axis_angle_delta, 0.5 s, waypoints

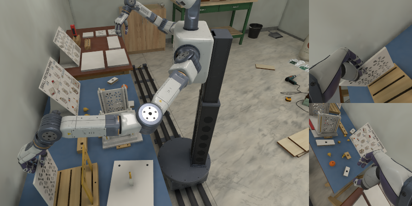R 499 -380 388, 0 0 -100, 64 77 0, 42, tips 15 18 124, 24 75 126, 6 75 125, -10 40 66, -22 40 59. L 641 632 248, 3 1 -100, -98 -20 -4, 2, tips 15 -37 124, 21 -55 126, 4 -54 125, -12 -51 122, -28 -52 109. Base. Camera 160 1044 895, 6 -78 -63, -100 -7 -1

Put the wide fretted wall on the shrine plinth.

right position: 0.0 0.0 0.0; gripper: 4.2; thumb: 0.0 0.0 0.0; index: 0.0 0.0 0.0; middle: 0.0 0.0 0.0; ring: 0.0 0.0 0.0; little: 0.0 0.0 -0.1
left position: -1.7 -5.7 11.0; rotation: -0.69 0.65 -0.32 0.1; gripper: 0.0; thumb: 0.0 -0.8 -0.2; index: -0.1 0.6 -0.2; middle: 0.0 0.2 -0.1; ring: 0.0 0.1 -0.1
base: 0.0 0.0 0.0
